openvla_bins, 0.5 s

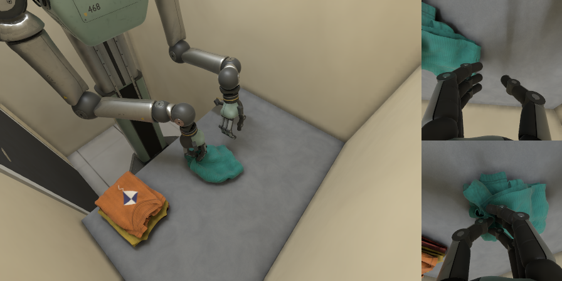R -55 56 831, 14 60 79, 94 -34 9, 0, tips 0 -6 145, 23 0 144, 0 11 150, -23 -5 144. L 103 -42 860, 17 77 62, 76 -50 42, 33, tips 0 26 144, 23 -25 147, 0 -25 147, -23 -26 146. Base. Camera 785, -2 -57 -82

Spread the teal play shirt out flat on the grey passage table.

133 135 106 127 124 92 0 128 128 128 128 128 128 128 128 128 128 128 128 128 128 128 128 128 128 67 128 128 128 128 128 128 128 128 128 128 128 128 128 128 128
